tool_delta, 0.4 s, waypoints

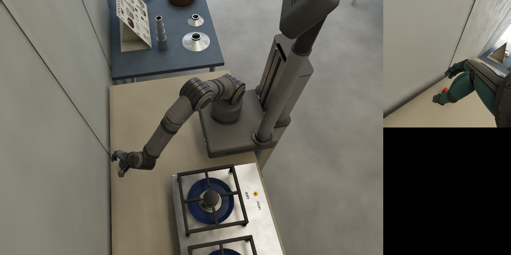R -331 1067 422, -43 87 -22, -53 -5 85, 56, tips 13 5 105, 18 74 105, 3 74 105. Base. Camera 1181, -2 87 49, 100 2 0

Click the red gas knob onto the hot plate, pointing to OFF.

R451509529489471540501t500500500i500500500m500500500 B500500500
